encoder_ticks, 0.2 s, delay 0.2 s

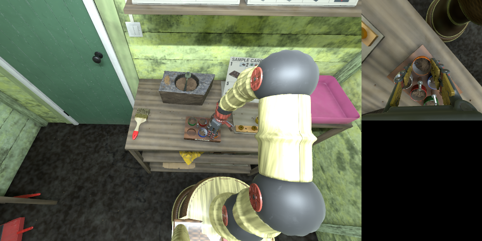R joints 1 9 45 104 1 23 -49, 468 -2 851, -1 0 -100, -74 67 1, 54. Torso joints 244. Base. Head 2 60. Camera 44 194 1719, 50 1 -86, 3 -100 0
2054,2147,2557,3230,2056,2310,1492,54,244,0,0,2048,2068,2726

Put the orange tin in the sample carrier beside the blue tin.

2055,2148,2557,3229,2056,2310,1492,64,244,0,0,2048,2068,2726
